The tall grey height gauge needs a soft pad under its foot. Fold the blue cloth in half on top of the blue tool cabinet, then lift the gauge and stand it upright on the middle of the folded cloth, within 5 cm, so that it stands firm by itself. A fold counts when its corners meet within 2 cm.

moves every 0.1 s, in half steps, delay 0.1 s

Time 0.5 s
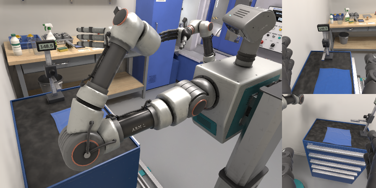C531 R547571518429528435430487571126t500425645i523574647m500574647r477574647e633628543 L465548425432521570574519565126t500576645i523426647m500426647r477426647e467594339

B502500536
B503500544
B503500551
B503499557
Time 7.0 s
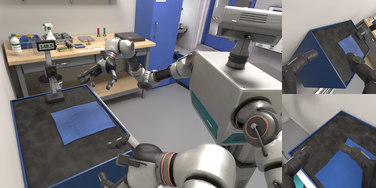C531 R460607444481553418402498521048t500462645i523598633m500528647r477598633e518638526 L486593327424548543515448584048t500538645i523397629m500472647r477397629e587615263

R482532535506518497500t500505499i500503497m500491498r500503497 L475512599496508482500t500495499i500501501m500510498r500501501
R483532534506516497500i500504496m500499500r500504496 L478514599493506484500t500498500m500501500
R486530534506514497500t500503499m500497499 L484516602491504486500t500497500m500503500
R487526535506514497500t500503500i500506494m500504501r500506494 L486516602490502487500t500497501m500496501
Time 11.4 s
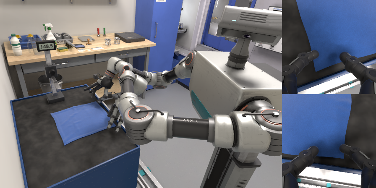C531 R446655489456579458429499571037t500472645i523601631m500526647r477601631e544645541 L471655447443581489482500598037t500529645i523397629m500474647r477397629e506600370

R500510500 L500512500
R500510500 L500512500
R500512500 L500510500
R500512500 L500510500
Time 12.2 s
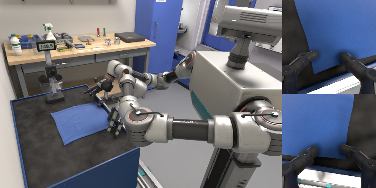C531 R446660489456579458429498571037t500472645i523601631m500526647r477601631e545647541 L471660447443581489482500598037t500529645i523397629m500474647r477397629e506602370

R500512500 L500512500
R500500500 L500500500
R499498501
hold
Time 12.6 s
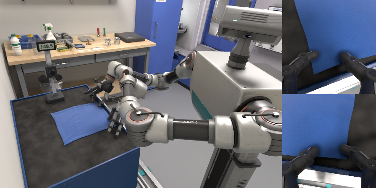C531 R446661489456579458429499571037t500472645i523601631m500527647r477601631e546647541 L471660447443581489482500598037t500528645i523397629m500474647r477397629e507602370

hold
hold
Lm500499500
hold
R500504500 L500504500
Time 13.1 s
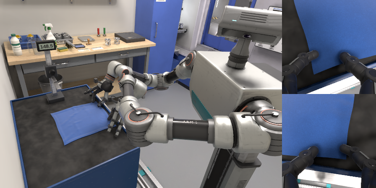C531 R446661489456579458429499571037t500472645i523601631m500527647r477601631e546647541 L471661447443581489482500598037t500528645i523397629m500474647r477397629e507603370

R500506500 L500506500t500499501
L500506500
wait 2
Rt500502501m500497500 Lt500496500m500502500
Rt500504500m500495500 Lt500494499m500505500
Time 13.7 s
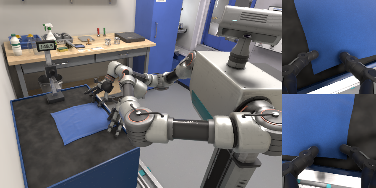C531 R446661489456579458429499571037t500472645i523601631m500527647r477601631e546647541 L471661447443581489482500598037t500528645i523397629m500474646r477397629e507603370

Rt500505500m500495500
Rt500505500m500495500 Lt500494499m500505500
Rt500505500m500495500 Lt500494500m500505500
Rt500506500m500495500 Lt500499500
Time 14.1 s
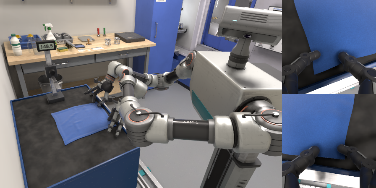C531 R446661489456579458429499571030t500474645i523601631m500522647r477601631e546647541 L471661447443581490482500598031t500526645i523397629m500477646r477397629e507603370

Rt500501500m500495500 Lm500504500
Rm500495500 Lm500504500
Rt500500499m500495500 Lm500504500
Rm500495500 Lm500504500
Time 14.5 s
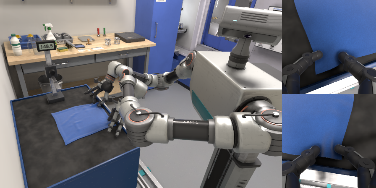C531 R446661489456579458429499571024t500475646i523601631m500516647r477601631e546647541 L472661447443581490482500598026t500526645i523397629m500482646r477397629e507603370

Rm500495500 Lm500504500
Rm500494500 Lm500504500
Rm500494500 Lm500504500
Rm500494500 Lm500504500
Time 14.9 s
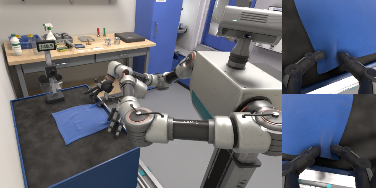C531 R446661489456579458429499571019t500474645i523601631m500511647r477601631e546647541 L472661447443581490482500598022t500526645i523397629m500486646r477397629e507603370

Rm500494500 Lm500504500
Rm500494500 Lm500504500
Rm500494500 Lm500504500
Rt500509498i500500499m500488494r500500499 Lm500504500
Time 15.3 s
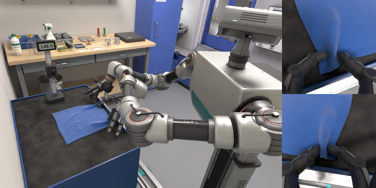C531 R446661489456579458429499571013t500474645i523601631m500504647r477601631e546647541 L472661447443581490482500598018t500526645i523397629m500490646r477397629e507603370

Rt500518494i500497502m500477485r500497502 Lm500504500
Rt500525491i500494505m500471479r500494505 Lm500504500
Ri500494504m500476483r500494504 Lm500504500
Ri500496503r500496503 Lm500504500
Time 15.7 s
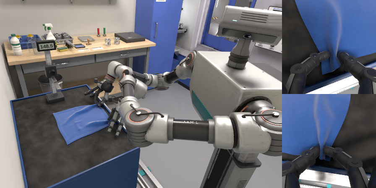C531 R446661489456579458429499571002t500476644i523595635m500496643r477595635e546647541 L472661447443581490482500598014t500526645i523397629m500494646r477397629e507603370

Ri500497502r500496503 Lm500504500
Rr500497502 Lt500495499m500505498
Ri500499500r500497502 Lt500486496i500505504m500516491r500505504
Ri500501499 Lt500477492i500506505m500526483r500506505
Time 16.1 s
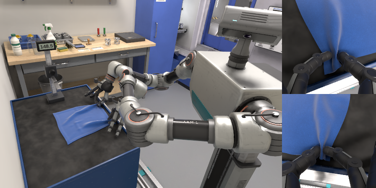C531 R446661489456579458429498571001t500477644i523588641m500496643r477593637e546647541 L472661447443581490482500598009t500526645i523397629m500499646r477397629e507603370

Rr500495503 Lt500476490i500506505m500525482r500506505
R503500494500498500500 L503500491497500500500t500477491i500506505r500506505
R506494486r500494504 L508494483494502500500i500506505r500506505
R510492479500498500500r500494504 L514492477494502500500i500507505r500507505
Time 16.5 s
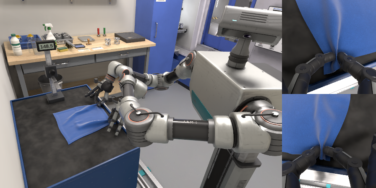C531 R446661488456579458429498570001t500477645i523585643m500496643r477591638e546647541 L472661447442581489482500598002t500523645i523404635m500503643r477404634e506603370

R515492473501496501500r500494503 L517492472i500507504m500524483r500507504
R520494469r500497502 L522494466497500500500i500505503r500505503
R521494465500498503500r500498501 L525494463496502501500i500506503r500506503
R522494463r500497501 L524496462i500507504r500507504
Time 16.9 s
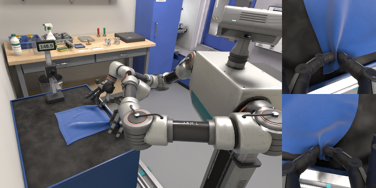C531 R449659483456579458428497569001t500477645i523585643m500496643r477585642e546648540 L475659441442581488483502598001t500522645i523412640m500503643r477412640e505601365

R522496463500498500500r500499500 L524496465
R521498467r500498501 L522496466497500497500i500505503r500506503e496486476
R520498472501498501500r500496502 L520498469e494472480
R515498476r500496502 L515498476e496476484
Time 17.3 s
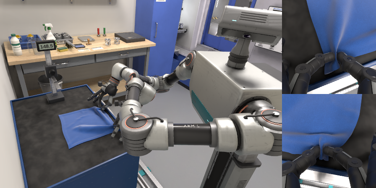C531 R454658475456579457427497568001t500477645i523585643m500496643r477583643e547650537 L481658433442580487484504599001t500522645i523419644m500503643r477419644e504599358

R511498483 L513498482r500502501
R506498489 L507498490
R501500496r500499500 L503500497
Li500500499
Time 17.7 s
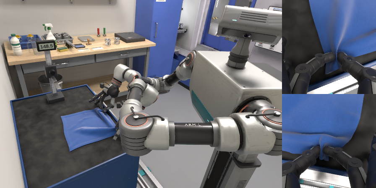C531 R457658470456579457427496568001t500477645i523585643m500496643r477579645e547652536 L483658429442580487484504599001t500522645i523420645m500503643r477422645e504596355

Rr500499500
hold
Li500501501
hold
R499498501 L500498500i500502501
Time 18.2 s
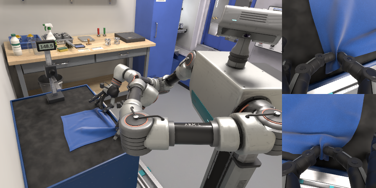C531 R457658470456579457426496568001t500477645i523585643m500496643r477578645e547652536 L483658429442580487484504599001t500522645i523421644m500503643r477422645e504596355

R500484506499502501500 L496484501500502503500
R499468510497506503500 L492468503499504504500
R494458509496512504500 L486458500499506507500
R486452506493514507500 L477452497499506510500
